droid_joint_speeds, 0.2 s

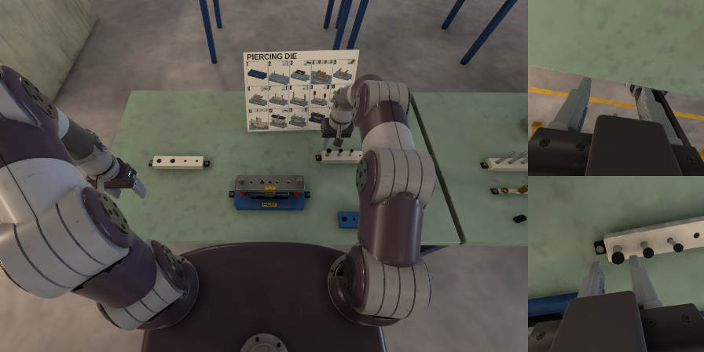R joints 7 61 21 57 0 40 -6, 564 -249 952, 0 -1 -100, -2 -100 1, 35. L joints 35 11 46 98 0 26 -35, 330 380 1054, -1 0 -100, 0 -100 0, 63. Torso joints 872. Base. Head -1 61. Camera 9 0 1730, 48 -1 -88, -1 -100 0

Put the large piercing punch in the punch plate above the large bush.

[0.02, 0.16, -0.01, -0.10, 0.03, -0.03, -0.05, 0.63, 0.00, 0.00, 0.00, 0.00, 0.00, 0.00, 0.01, 0.33, 0.000, 0.000, 0.000, 0.00, 0.00, 0.00]
